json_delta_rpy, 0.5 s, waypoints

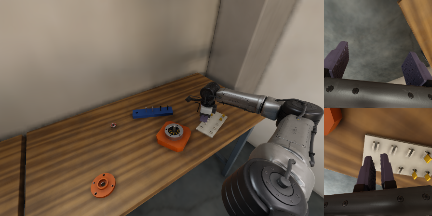R 119 -719 937, 0 0 -100, -5 -100 0, 13. L 517 82 1158, 0 0 -100, 0 -100 0, 94. Base. Head -75 40. Camera 182 -82 1516, 20 -74 -65, -97 -26 0

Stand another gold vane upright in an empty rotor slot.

{"right": {"position": {"x": -95.4, "y": -81.1, "z": -16.0}, "rotation": {"roll": -0.1, "pitch": 0.0, "yaw": -21.8}, "grip": 0.17}, "left": {"position": {"x": -0.1, "y": -0.2, "z": 0.6}}}
